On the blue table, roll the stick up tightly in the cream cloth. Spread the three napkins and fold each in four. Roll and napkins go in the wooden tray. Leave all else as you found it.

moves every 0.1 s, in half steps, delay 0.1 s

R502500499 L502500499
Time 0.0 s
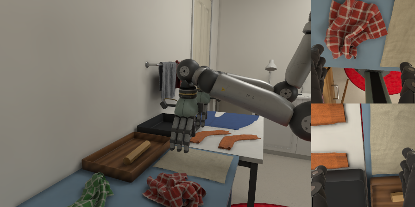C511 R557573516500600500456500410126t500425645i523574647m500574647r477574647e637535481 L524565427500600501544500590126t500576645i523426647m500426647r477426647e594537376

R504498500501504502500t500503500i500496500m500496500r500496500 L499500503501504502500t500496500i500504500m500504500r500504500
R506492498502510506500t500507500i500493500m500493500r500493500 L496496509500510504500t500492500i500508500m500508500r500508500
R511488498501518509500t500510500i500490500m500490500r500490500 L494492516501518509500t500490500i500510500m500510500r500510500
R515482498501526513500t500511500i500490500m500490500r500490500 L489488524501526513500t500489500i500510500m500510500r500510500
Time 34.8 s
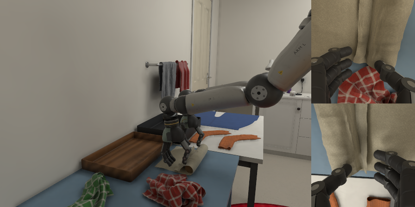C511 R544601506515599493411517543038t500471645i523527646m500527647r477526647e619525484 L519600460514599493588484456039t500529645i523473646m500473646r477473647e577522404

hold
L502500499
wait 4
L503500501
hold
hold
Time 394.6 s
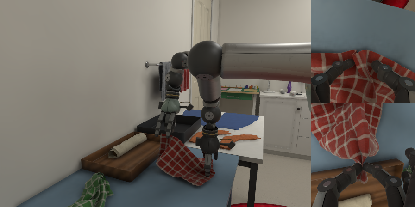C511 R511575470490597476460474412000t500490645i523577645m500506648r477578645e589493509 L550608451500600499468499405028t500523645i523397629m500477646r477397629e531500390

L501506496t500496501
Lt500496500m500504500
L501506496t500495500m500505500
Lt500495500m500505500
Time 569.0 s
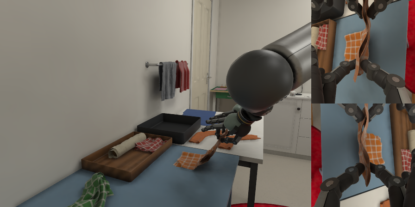C511 R573572476435574481425444537000t500494645i523586642m500511648r477578645e656495557 L562571454475573563574556464000t500504644i523414642m500488647r477422645e538504340

R459442517496500489500e448434505 L458442515494500489500
R457442517496500489500 L454442514494500491500
R457444517496500491500 L454444514494500491500
R454446514498500490500 L454444514494500491500
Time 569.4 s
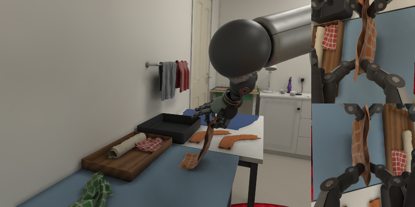C511 R563559480441578478422451538000t500494645i523586642m500511648r477578645e647483557 L552558457480577560578549462000t500504644i523414642m500488647r477422645e533492346

R450446515498502490500 L452444514496500491500e488442513
R447448511496500491500 L448448513496500491500
R444448508496500493500 L443448510496500493500
R444450506496500493500 L442448506497500495500
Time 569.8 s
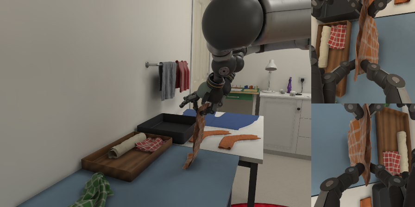C511 R552547484446581476418458540000t500494645i523586642m500511648r477578645e638475555 L540546460486581557581542460000t500504644i523414642m500488647r477422645e531481347

R444452504497500495500e457464482 L444452504497500495500
R440454505499500494500e452462477 L440456507496500493500
R436460507498500492500e452472477 L438460507496500493500
R432466508497500495500e451478473 L432466508497500495500
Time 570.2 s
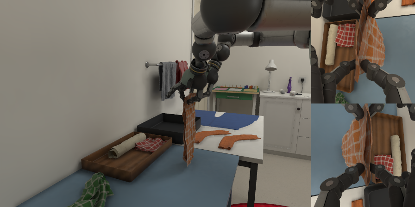C511 R538536485451583474416463541000t500494645i523586642m500511648r477578645e628468551 L527536462490583555583537459000t500504644i523414642m500488647r477422645e530475348

R431474511497500497500e451476470 L429472511499500496500
R431482513499500496500 L431482513499500496500
R427480513500500498500 L430482515498500498500
R432484514498500498500 L432484514498500498500
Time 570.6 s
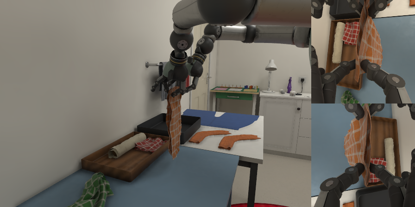C511 R522531488454584472415467541000t500494645i523586642m500511648r477578645e618464544 L511530464494584554585533458000t500504644i523414642m500488647r477422645e529472354

R438488515 L437488513
R446492514500502500500 L445492512e497484533
R455496511 L457496511500500500500e497486533
R465496507500500500500 L465496507e499490533
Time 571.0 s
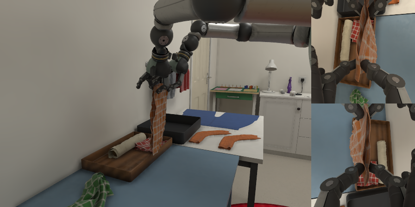C511 R508528491455585472415469542000t500494645i523586642m500511648r477578645e610463538 L497527468495584553585532458000t500504644i523413642m500488647r477422645e528469360

R473500506 L473500506500498500500e500490527
R483502506 L480500504e501494522
R489498504 L489498504500500500500
R497500503 L497500503
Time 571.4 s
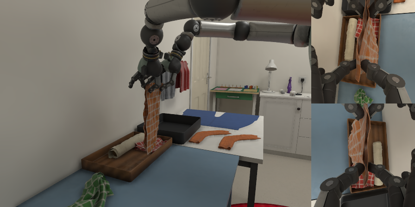C511 R502528492455585471415469542000t500494645i523586642m500511648r477578645e606463534 L491527469495585553585531458000t500504644i523413642m500488647r477422645e528468364

R500500500
Re492492493
hold
hold
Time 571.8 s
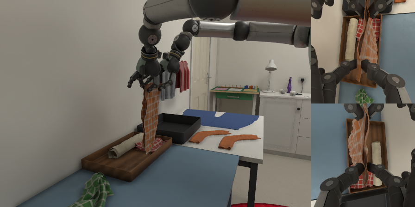C511 R502527493455585471415469542000t500494645i523586642m500511648r477578645e606462534 L491526470495585553585531458000t500504644i523413642m500488647r477422645e528467364

hold
L502500500
hold
hold
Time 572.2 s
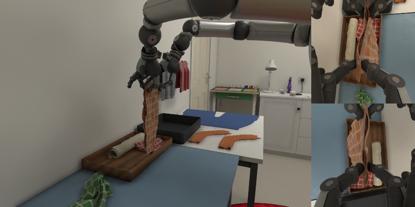C511 R502528493455585471415469542000t500494645i523586642m500511648r477578645e606462534 L490527469495585553585531458000t500504644i523413642m500488647r477422645e528467364

hold
hold
hold
hold
R498500502500500498500 L498502502
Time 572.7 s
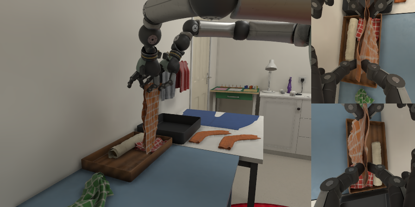C511 R502528493455585471415469542000t500494645i523586642m500511648r477578645e606462534 L490527469495585553585531458000t500504644i523413641m500488647r477422645e528467364

R493502504 L493502504
R489504506 L489506506
R488506509 L485508507
R487510507 L487514507
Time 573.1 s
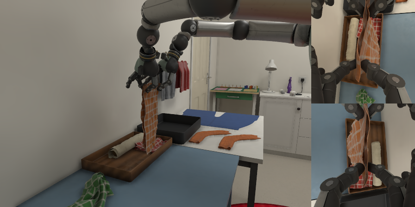C511 R499528494456585471414470542000t500494645i523586642m500511648r477578645e604462532 L488528471495585553585531458000t500504644i523413641m500488647r477422645e528467367

R491516504 L491518506
R495520503 L497522503
R498522502 L500522500
R504524499 L504522499
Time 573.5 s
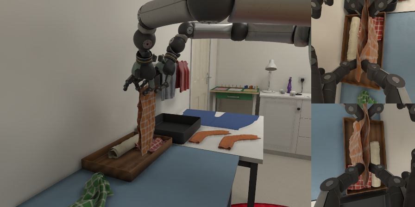C511 R497532495456585471414470542000t500494645i523586642m500511648r477578645e602464530 L486531472495585553585531458000t500504644i523413641m500488647r477422645e528470369

R508522498 L506522499
R510520498 L509522496
R511520496 L513522493
R513520495 L513520493
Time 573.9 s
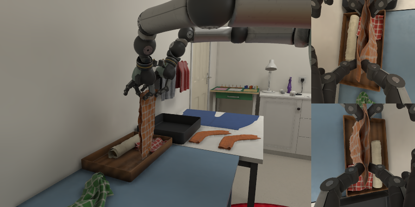C511 R498536495456585471414470542000t500494645i523586642m500511648r477578645e603467531 L487536471495585553585531458000t500504644i523413641m500488647r477422645e528472367

R513518493 L511516496
R511514496 L509512496
R508508498 L507508496
hold
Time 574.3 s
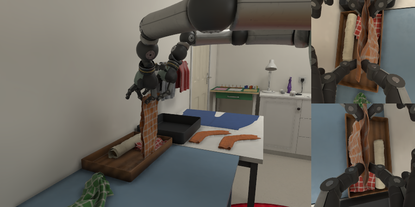C511 R500540494456585471414470542000t500494645i523586642m500511648r477578645e604469533 L488539470495585553585531458000t500504644i523413641m500488647r477422645e528474366

L504502499
hold
hold
hold
hold
